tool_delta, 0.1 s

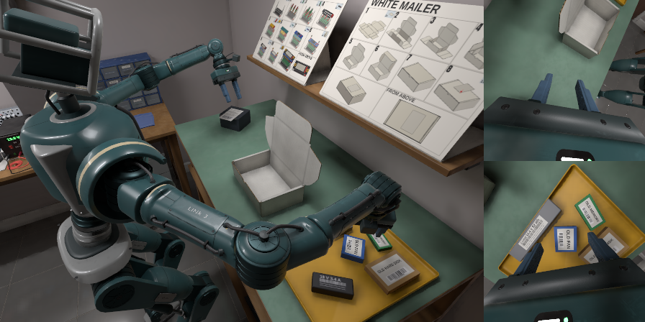R 271 610 460, 5 97 25, 98 0 -22, 87. L -69 464 1042, 28 84 -45, -77 -9 -64, 45. Base. Camera 703, -5 61 79, 100 8 0

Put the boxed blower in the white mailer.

R496501515499486509495 L500500500 B500500501
